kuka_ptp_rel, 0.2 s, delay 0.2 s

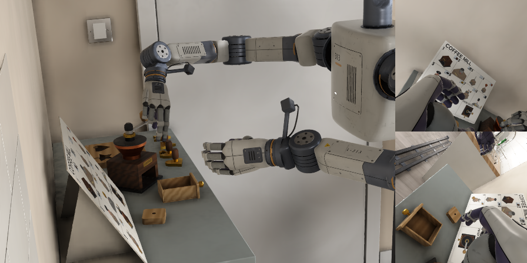R joints 79 56 -73 86 111 -70 -68, 587 -254 184, 21 -1 -98, 1 100 -1, 96, tips 15 -9 124, 24 103 125, 7 103 125, -10 40 66, -21 39 60. L joints 40 70 -57 132 1 -20 153, 500 116 251, 24 -96 -17, -97 -24 0, 50, tips 15 -14 125, 21 -79 126, 4 -79 125, -13 -80 122, -28 -81 109. Torso joints 677. Camera 842 1465 747, -20 -93 -31, -97 23 -6

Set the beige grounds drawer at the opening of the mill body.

R: PTP_REL {A1 -4.74, A2 1.90, A3 -1.70, A4 6.83, A5 -7.79, A6 9.47, A7 2.94}
L: PTP_REL {A1 0.00, A2 -0.15, A3 -0.07, A4 -0.05, A5 -0.04, A6 -0.09, A7 -0.09}
